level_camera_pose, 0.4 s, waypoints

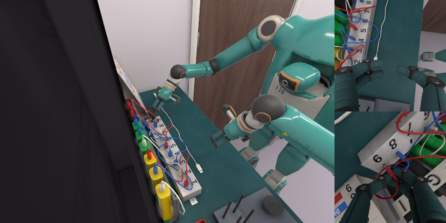R -94 546 627, -55 73 -41, -4 -51 -86, 0, tips 0 -4 145, 12 13 147, -12 2 144. L 176 482 401, -24 90 36, 88 4 47, 24, tips 0 21 129, 12 -20 131, -12 -20 130. Base. Camera 633, -3 65 76, 100 4 0
R476636407445573459496449414000t500500500i500500500m500500500 L544621350476590536588504547024t500500500i500500500m500500500 B500500500

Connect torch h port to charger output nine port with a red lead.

R475638407t500513493i500485493m500496498 L544621350476590536588504547025i500501500 B499499500
